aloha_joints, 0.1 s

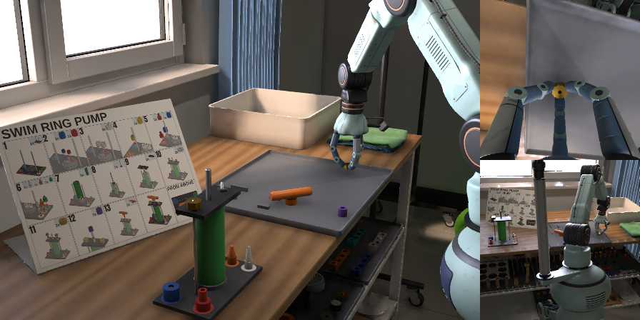R joints 50 30 101 14 42 -122, 301 -389 38, 0 1 -100, 48 88 1, 21, tips 0 -19 147, 16 9 147, -16 9 147. Torso joints 144. Base. Camera 119 1156 565, 30 -90 -32, -95 -31 0
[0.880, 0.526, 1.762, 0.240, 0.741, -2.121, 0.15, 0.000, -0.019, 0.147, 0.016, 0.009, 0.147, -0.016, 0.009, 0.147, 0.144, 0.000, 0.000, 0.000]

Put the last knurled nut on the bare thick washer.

[0.838, 0.464, 1.756, 0.217, 0.801, -2.105, 0.04, 0.000, -0.013, 0.144, 0.008, 0.004, 0.142, -0.008, 0.005, 0.143, 0.144, 0.000, 0.000, 0.000]
